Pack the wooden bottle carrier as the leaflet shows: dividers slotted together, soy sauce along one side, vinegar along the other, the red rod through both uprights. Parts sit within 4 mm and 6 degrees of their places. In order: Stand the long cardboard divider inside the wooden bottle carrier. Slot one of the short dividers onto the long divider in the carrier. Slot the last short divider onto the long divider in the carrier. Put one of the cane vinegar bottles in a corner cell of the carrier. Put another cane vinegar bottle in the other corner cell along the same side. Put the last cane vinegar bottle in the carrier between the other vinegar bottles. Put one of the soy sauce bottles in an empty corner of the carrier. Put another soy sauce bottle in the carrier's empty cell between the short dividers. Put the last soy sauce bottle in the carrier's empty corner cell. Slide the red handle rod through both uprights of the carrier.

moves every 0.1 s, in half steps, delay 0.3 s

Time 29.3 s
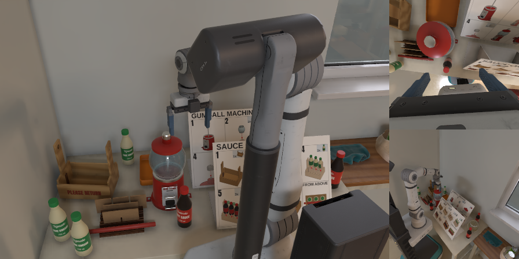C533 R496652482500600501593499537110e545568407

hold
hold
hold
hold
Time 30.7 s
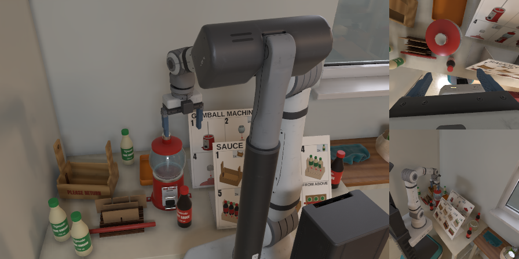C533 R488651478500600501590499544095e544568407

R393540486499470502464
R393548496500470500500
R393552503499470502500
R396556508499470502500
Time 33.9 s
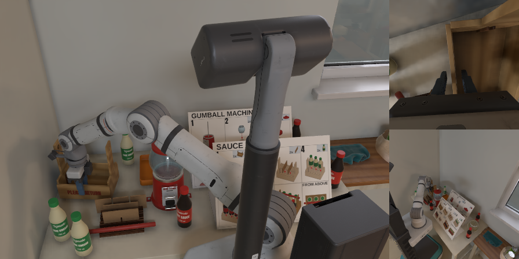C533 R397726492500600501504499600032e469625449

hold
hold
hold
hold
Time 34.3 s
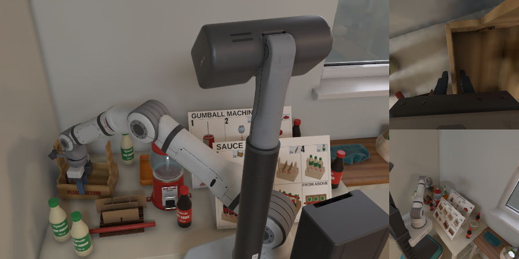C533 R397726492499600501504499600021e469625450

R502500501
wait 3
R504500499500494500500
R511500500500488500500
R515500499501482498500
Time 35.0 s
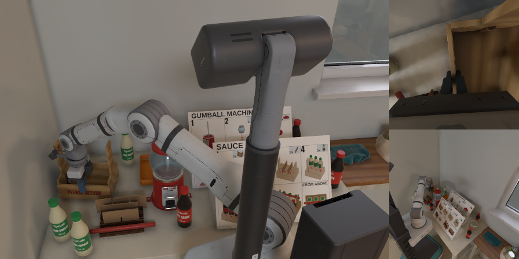C533 R397726492499600501504499600008e469624449

R519500500501480498500
R519500500500478500500
R521500501500478500500
R519498500500478500500
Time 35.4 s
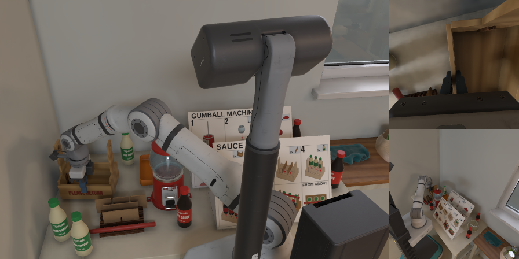C533 R399726492499600501497499600008e470623449

R517498500500480500500
R515498499501482498500
R511498500501484498500
R506498500500490500500
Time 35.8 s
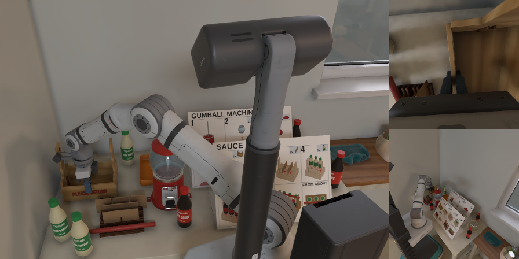C533 R402726492499600500483500599008e472620450

R504498499500496500518
hold
hold
hold
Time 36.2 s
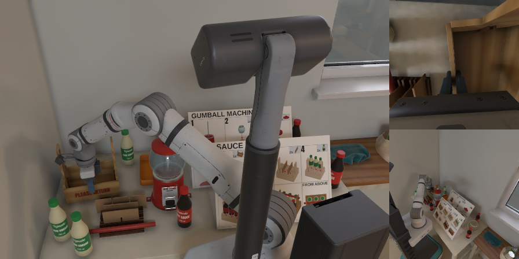C533 R405726492500600501473499596008e473619450

hold
hold
R502480501
R503456499500500500496
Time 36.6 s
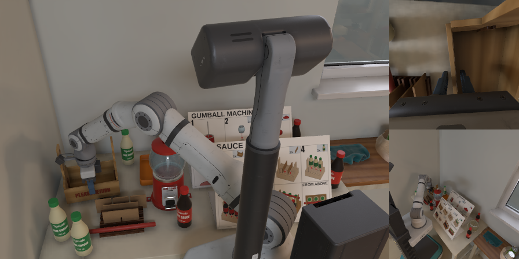C533 R405726492500600501473499596026e473619450

R513434492
R530428481500504500500
R554430466500508500500
R575442454500510500500
R589470446498510499500
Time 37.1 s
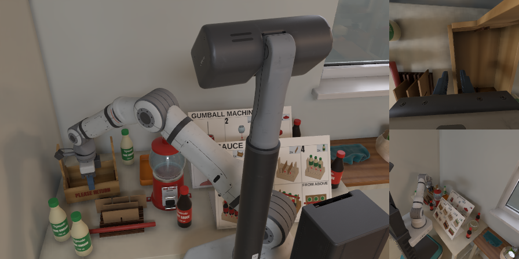C533 R406718492500600501473499596025e475614448

R587496446498510499500
R568518456499508497500
R547524470499506497500
R522518485
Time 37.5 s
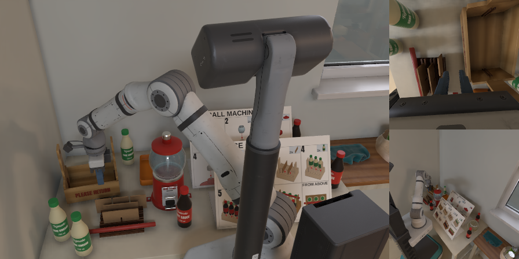C533 R419707483499600501479499598022e486598441

R508506494
hold
hold
R494518498502500501500
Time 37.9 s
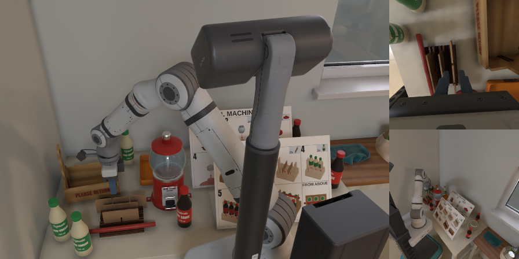C533 R430711476500600500483500599022e491593438

R491538497502502501500
R492554497
R496556499
R498548499
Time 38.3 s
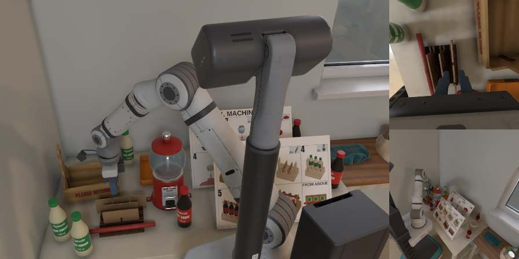C533 R430712476500600500483500599022e490593439

R498536499
R500520500
hold
hold
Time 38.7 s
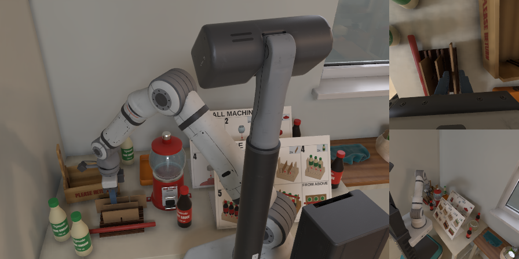C533 R428723476500600501484499599022e485598441

R501498498502500501478
hold
hold
hold
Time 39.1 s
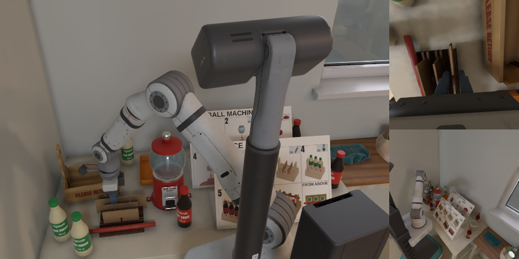C533 R428726476500600501484499599022e484600442

hold
hold
hold
hold
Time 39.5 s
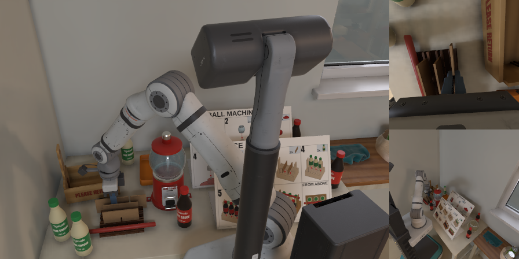C533 R428725475500600501484499599004e484599441

R500480500
R497458503500502500500
R485434512500510500500
R469426521500518500500
R451424538498524499500
R439432548498528499500
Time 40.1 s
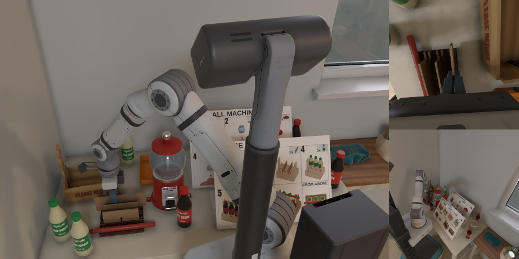C533 R428721476500600501484499599003e486598440

R432442561500528500500
R427452568499528502500
R427460574499528502500
R428468579500528500500
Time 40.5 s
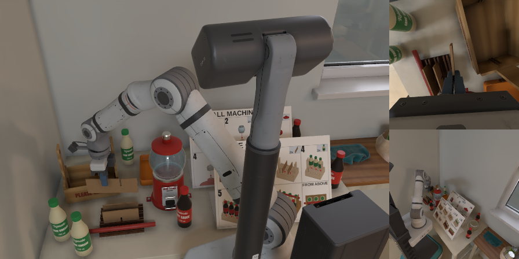C533 R420707482500600501500499600003e486597441

R431480575502526501500
R437492571502524501500
R453508556501520503500
R469520540499514502500
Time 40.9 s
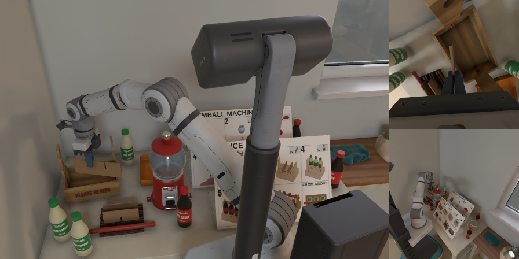C533 R406698497500600500520500598003e479609448

R485514518502508501500
R494506506
R498498499
hold
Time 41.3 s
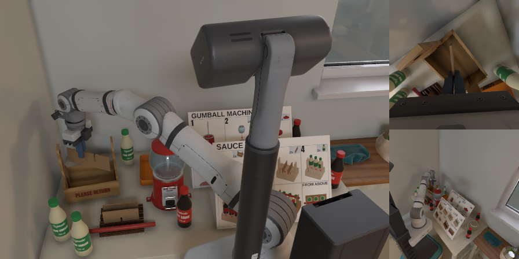C533 R396699509500600500534500594003e472627456

hold
R501502498499494502500
R499506497499486502500
R499512496498476499500
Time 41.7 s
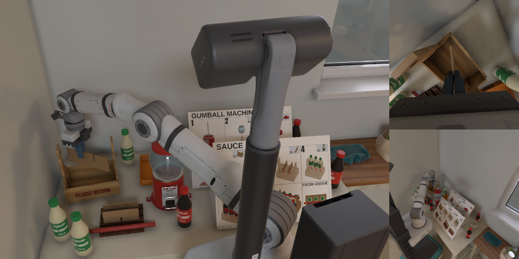C533 R395700510500600501535499594003e471629456

R500518494499468497500
R501522492500466500500
R501520492500464500500
R501520492500464500500
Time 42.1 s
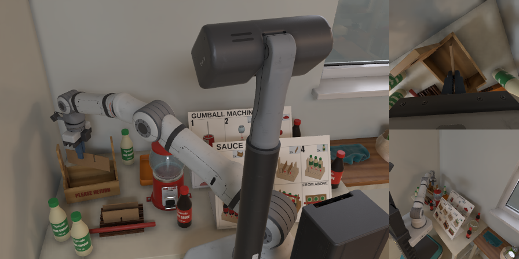C533 R395701509499600501526500596003e471629456

R501520492500462500500
R503516492500464500500
R502510494500468500500
R501508496500474500500
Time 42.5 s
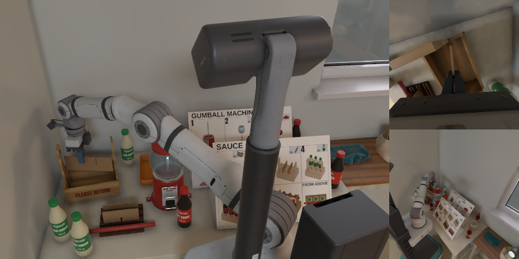C533 R395705508500600500501500600003e471629456

R501506496500482500500
R501502498500490500500
hold
hold
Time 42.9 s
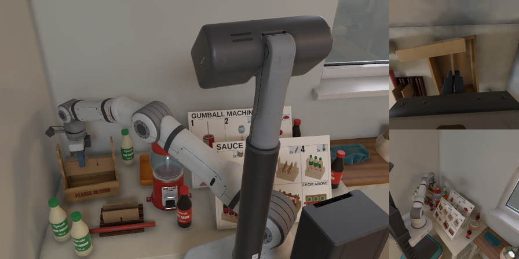C533 R395708507500600500479500598003e470629455

R500504500502500501500
R501508498502498501500
R501514498
R501514498
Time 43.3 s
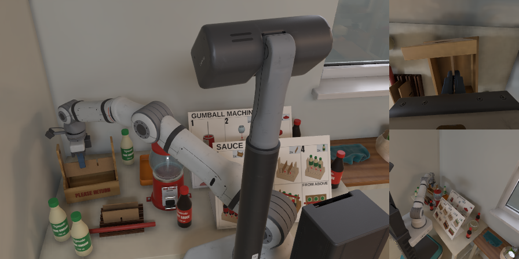C533 R395709506500600500474500597003e470629455

R500510500
hold
R500508500501500498500
hold
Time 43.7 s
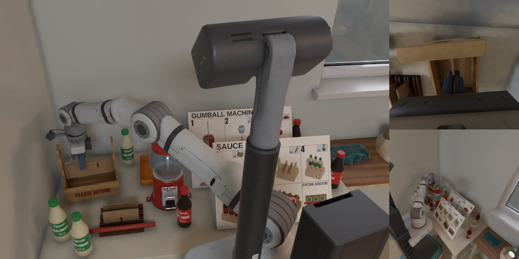C533 R395710506499600501473499596003e470628455

hold
R500504500
R500498500
R500492500
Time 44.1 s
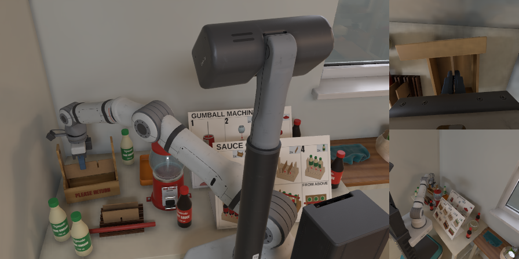C533 R395710506499600501473499596003e471628455

R500490500
R500490500
hold
hold
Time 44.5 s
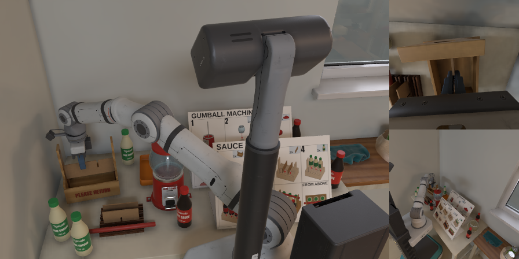C533 R395710506500600501473499596003e470628455

R501500498
hold
R501504498
R500508500
R500512500
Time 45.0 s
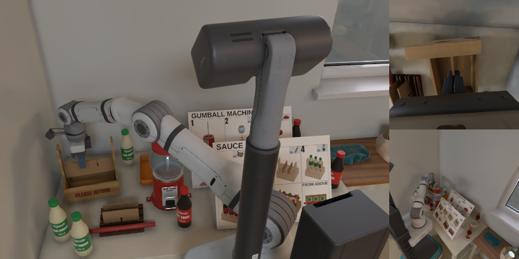C533 R395709506500600501473499596003e471628455

R500512500
hold
hold
R500500500
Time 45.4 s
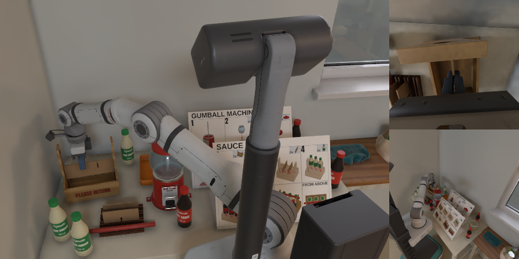C533 R395711506500600501473499596003e470628455

hold
R500504500
R500518500
R500536500
R500550500498500499500
R500552500
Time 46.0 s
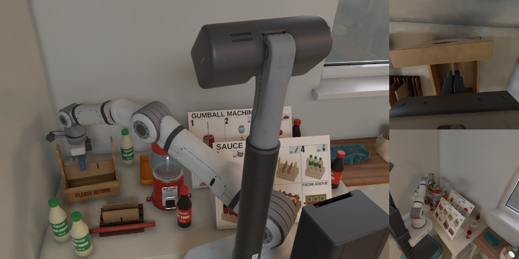C533 R395712506500600501473499596003e470629455

R502540501
R503528499
R500514500
R500506500500500500513
